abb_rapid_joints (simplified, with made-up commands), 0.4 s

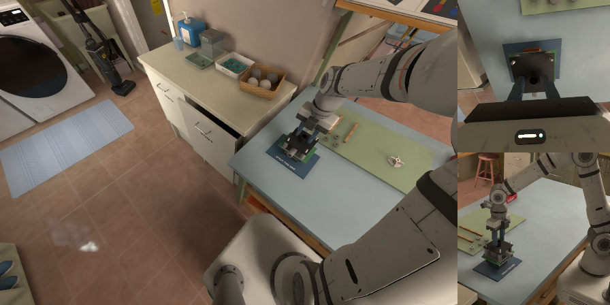R joints -33 15 112 0 53 33, 442 253 140, 0 0 -100, 0 -100 0, 39. Torso joints 489. Base. Camera -26 198 626, 38 36 -85, 69 -72 0
MoveAbsJ [-33.4,14.9,112.1,0.1,53.0,33.4], v10, fine, tool0;
g_MoveTo 38.8;
Set_torso [489.0];
Set_base [0.0,0.0,0.0];

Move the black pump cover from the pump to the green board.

MoveAbsJ [-33.4,15.9,112.9,0.1,51.2,33.4], v40, fine, tool0;
g_MoveTo 22.6;
Set_base [0.1,0.0,0.0];
